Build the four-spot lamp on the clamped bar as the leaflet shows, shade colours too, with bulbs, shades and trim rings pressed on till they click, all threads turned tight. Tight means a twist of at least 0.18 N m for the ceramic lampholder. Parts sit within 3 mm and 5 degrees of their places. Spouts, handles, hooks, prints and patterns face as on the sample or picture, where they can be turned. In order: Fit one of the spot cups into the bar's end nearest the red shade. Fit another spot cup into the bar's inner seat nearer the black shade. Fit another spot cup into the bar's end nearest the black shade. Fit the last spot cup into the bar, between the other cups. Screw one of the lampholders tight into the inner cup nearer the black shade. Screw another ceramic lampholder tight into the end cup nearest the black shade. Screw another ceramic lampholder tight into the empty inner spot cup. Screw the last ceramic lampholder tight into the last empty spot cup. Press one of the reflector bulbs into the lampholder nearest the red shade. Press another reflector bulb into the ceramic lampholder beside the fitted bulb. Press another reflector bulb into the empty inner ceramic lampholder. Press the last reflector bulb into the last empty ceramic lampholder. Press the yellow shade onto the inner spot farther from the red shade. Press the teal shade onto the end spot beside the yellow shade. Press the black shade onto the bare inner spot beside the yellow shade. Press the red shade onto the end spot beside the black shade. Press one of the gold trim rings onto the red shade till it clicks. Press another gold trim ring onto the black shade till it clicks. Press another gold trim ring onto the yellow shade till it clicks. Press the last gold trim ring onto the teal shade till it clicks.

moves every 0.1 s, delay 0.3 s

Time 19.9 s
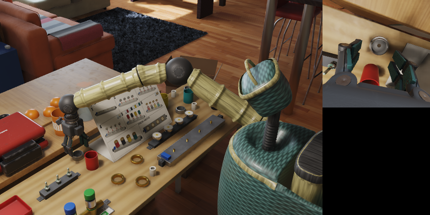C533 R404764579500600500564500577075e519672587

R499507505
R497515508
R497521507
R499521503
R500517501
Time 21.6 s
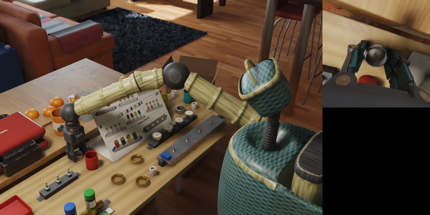C533 R403775581500600500564500577053e516678588

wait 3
R501489499500501500500
R501476498500503500500
R503463496500506500500e509482496
R506457491500509500500e511477493
R511458482500511500500e514471488
R517466472500511500500e516468484
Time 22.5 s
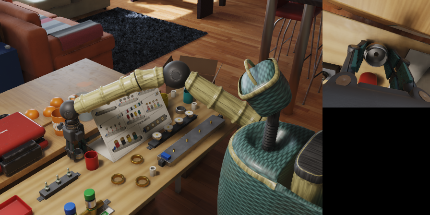C533 R403769581500600500566500575053e518673587

R523480463500511500500e517468480
R528492459500512499500e517472487
R534500462500512499500e520474496
R540501470499512500500e524471496
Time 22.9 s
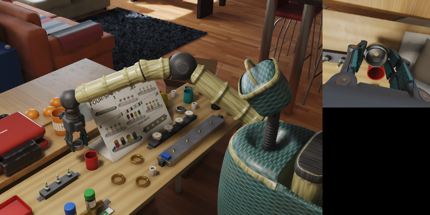C533 R409753572499600500577500563053e525659580

R548502482499512500500e530467496
R552501495500512499500e533467499
R552502507499512499500
R550503516499511499500
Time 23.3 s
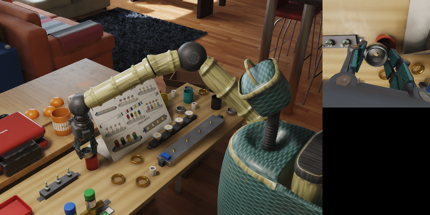C533 R425753557499600500588500548053e536646577

R549503520500511499500
R549503520500512499500
R549502521500512500500e534479507
R550502521500512500500e535480507
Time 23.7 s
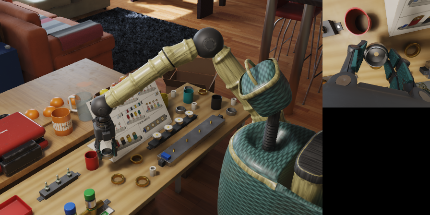C533 R447754561500600500595500532053e551634579

R550502521500512499500e534482504
R549503520500512499500
R548503520500512499500
R548502521500511499500
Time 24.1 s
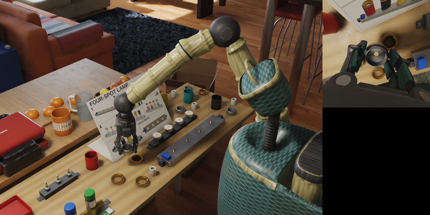C533 R469755570499600500599501514053e566625581

R549502521500512499500e534486502
R549503520500512499500e533488502
R546503519500511499500e531489499
R542502517500510499500e528490498
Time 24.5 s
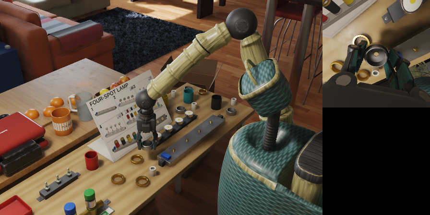C533 R490757579500600500600500496053e581618582

R534501515501508499500e523492498
R527501512501506500500
R518501508500504500500
R511501504500502499500
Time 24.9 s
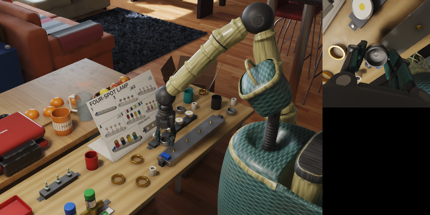C533 R509758587500600499598500480053e594614582

R504500502
hold
hold
R498502493
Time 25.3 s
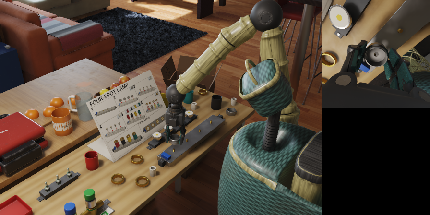C533 R516759591500600500597500475053e598613582

R497505487
R496508486
R497509488
R498509493
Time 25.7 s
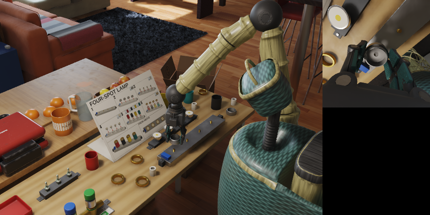C533 R516759589500600500597500475053e596613580

R499509497
R500510499
R500510500
R499508500
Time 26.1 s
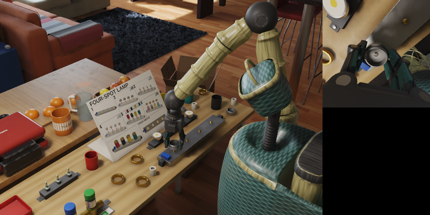C533 R515763585500600500597500475053e591614578

R498507500
R498506500
R499505501
hold
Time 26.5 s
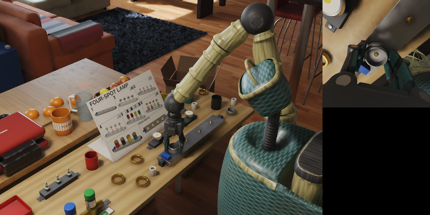C533 R515767585500600500597500475053e587615579

hold
hold
R499501500
R499502500
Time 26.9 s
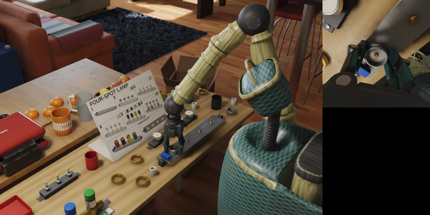C533 R515769585501600500597499475053e586616579

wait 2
R500501499
R501501497e501500500
Re501500500
R501501498500500500500
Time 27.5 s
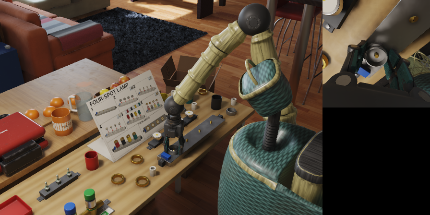C533 R515769585500600500597500475053e586615579

hold
hold
R500499500
R500498501
R500499501
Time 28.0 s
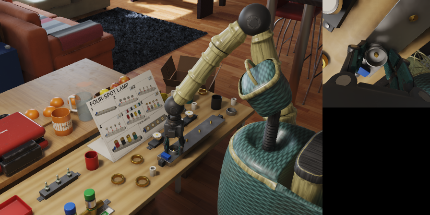C533 R515769584500600500597500475053e587615578

R500501500
R500502500
hold
hold
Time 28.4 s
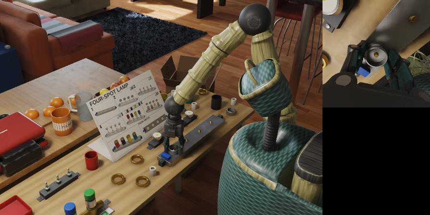C533 R515769584500600500597500475053e587616579

R500501500500500500516
hold
hold
hold
R500493500
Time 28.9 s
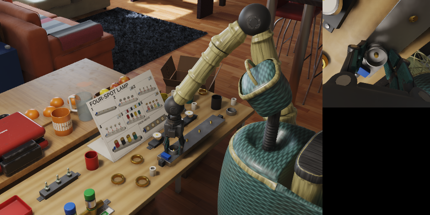C533 R515769584500600500597500475060e586616579

R500483500
R500477501e520493500
R501476504e521494503
R501481515500498500505e519497509
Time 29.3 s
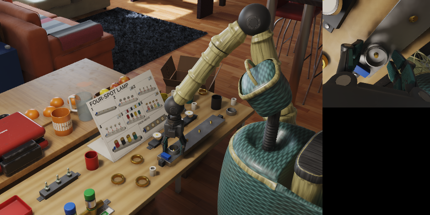C533 R515767585500600500597500475070e589615578

R503490528500495500500e514502519
R505497539500494500500e512505528
R506500548500493500500e512507534
R506500551501492500500e512509535
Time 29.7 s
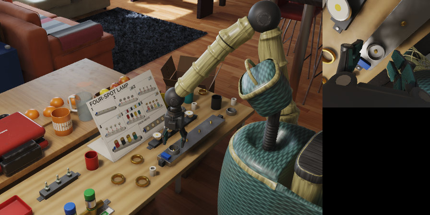C533 R515758589500600500597500477075e597613583

R506500552501492500500
R507500552501492499500
R507500552501492499500
R506500553501491500500e515514534
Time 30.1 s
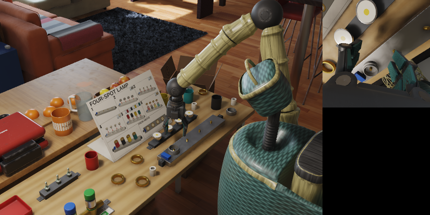C533 R517758609500600500599500488075e603617599

R506500553501491500500e516516535
R507500553501492500500e515516532
R506500552501492500500
R506500552501492500500
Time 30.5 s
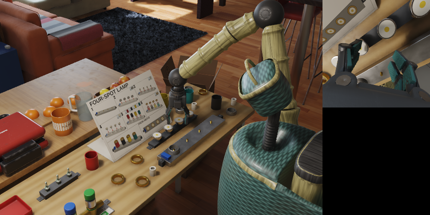C533 R520758632500600500600500501075e610623614

R506500553500492500500
R506501550500492500500e511519528
R506504547501492500500e509519526
R505507540501493500500e504517521
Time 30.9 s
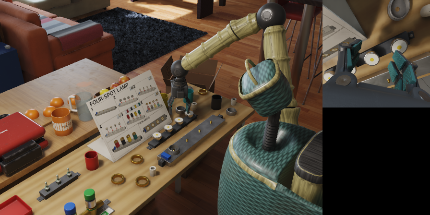C533 R523758655500600500599500513075e616631627

R503511530501495500500e500515517
R501512518501497500500e498511512
R500510508501498500500e497506506
R500506502e497503502
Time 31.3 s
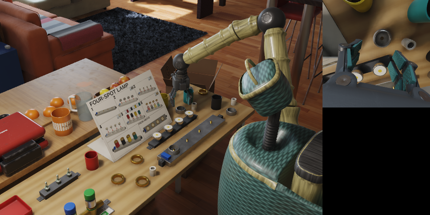C533 R525760675500600499597500524075e618639637

Re498501501
hold
hold
hold
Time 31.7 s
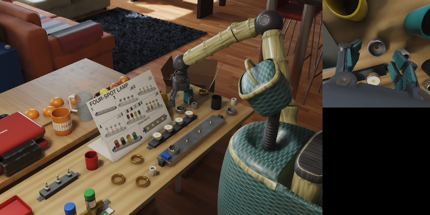C533 R525764678500600500596500527075e618641639

R500508501
R500516502
R500521501
R500521500
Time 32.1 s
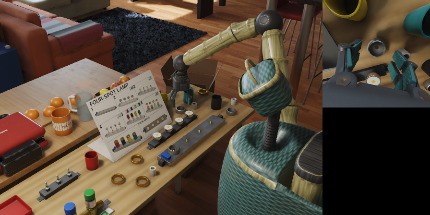C533 R525765678500600500596500526075e617641639

R500516499
R500511500e497505504
R500505500e500503503
Re500501501
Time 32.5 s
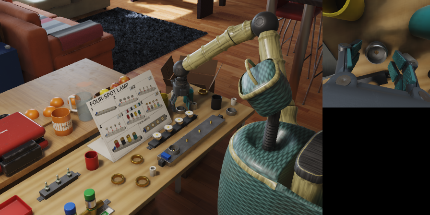C533 R525774679500600500596500526075e613644641

hold
R500500499500500500460
R500500499500500500460
R500500500500500500460
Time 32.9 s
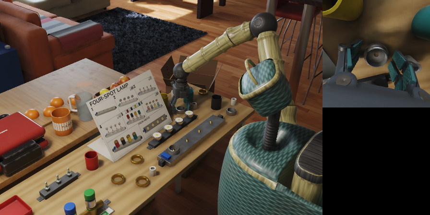C533 R525775679500600500596500526075e613644642

R500500500500500500460
R500500499500500500490
R500500499500500500490
R500500500500500500490
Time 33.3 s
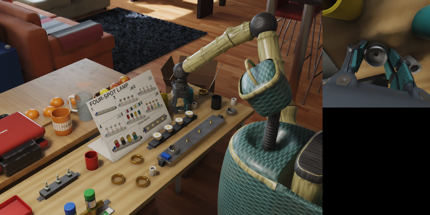C533 R525775679500600500596500526054e613644642

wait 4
R500489499
R500477497
R502466492e515487488
R505462485e519484484
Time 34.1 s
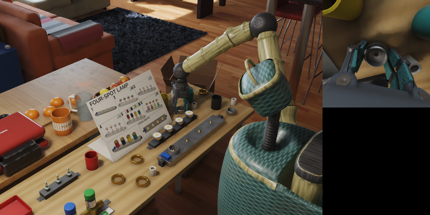C533 R525774679500600500596500526054e614644642

R510468474e520481480
R513478463e519480478
R516490455e516482478
R517498452e514484478
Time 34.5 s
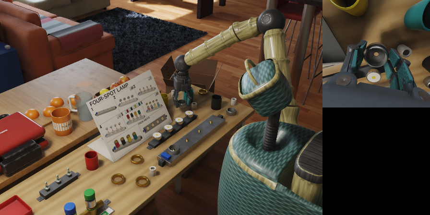C533 R528760672499600500596501526054e622637635

R518502451e512485478
R518503452e511486479
R516502454e510487480
R514502458e508489481
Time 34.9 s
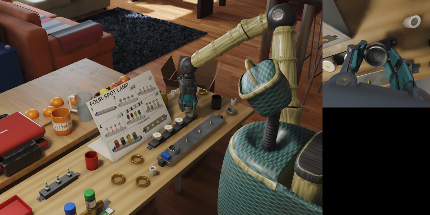C533 R535758652500600501596500526054e628629624

R512502465e507491485
R510501473e505494489
R506501482e504496493
R503501489e502499496
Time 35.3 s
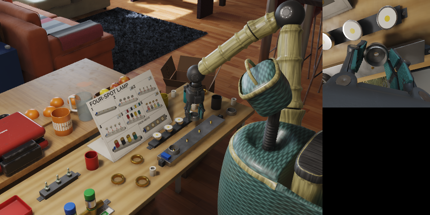C533 R542759635500600501596500526054e632623616

R501500495
hold
hold
R500500500
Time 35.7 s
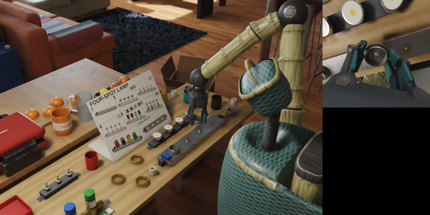C533 R544759629500600500596500526054e633622613

R501500499
R503502493
R505504486
R505506485
R505508487
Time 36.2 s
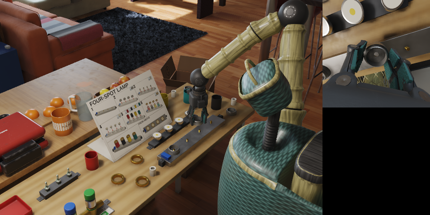C533 R545759629500600500596500526054e633622613

R503509492
R501510496
R500510498e492502505
R500510499e492502505
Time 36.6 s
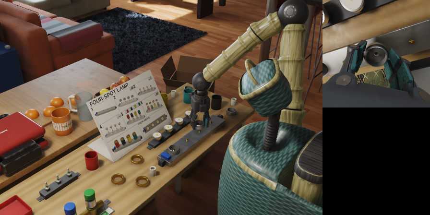C533 R547763623500600500596500526054e631620610

R499509500e491502503
R498507500e491501502
R498505499e493501502
R498504499e495501501
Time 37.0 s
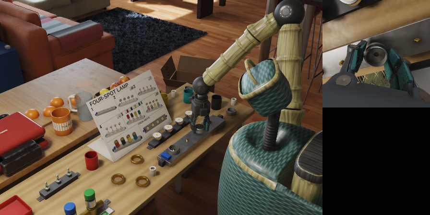C533 R547767622500600500596500526054e627621612

Re497501501
R498502499
hold
hold
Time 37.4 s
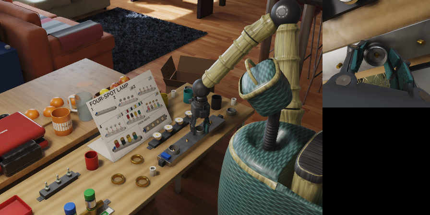C533 R547769622500600500596500526054e625621612

R500501499
R502501498
R503501498
hold
hold
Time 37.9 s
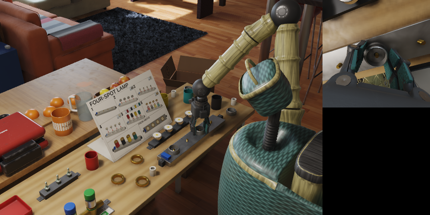C533 R547769622500600500596500526054e625621612

R500500500
R500499501
R500500501
R499501500
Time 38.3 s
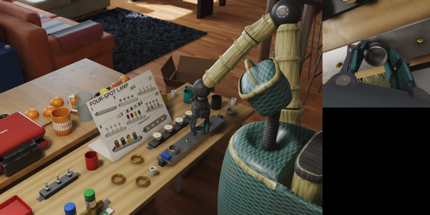C533 R547769622500600500596500526054e626621612

hold
hold
hold
R499500499
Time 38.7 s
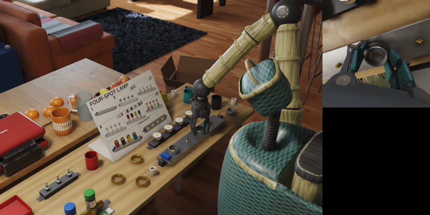C533 R547769623500600500596500526054e625621612

R499499499
R500500500
R500501500
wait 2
R500501500500500500515
hold
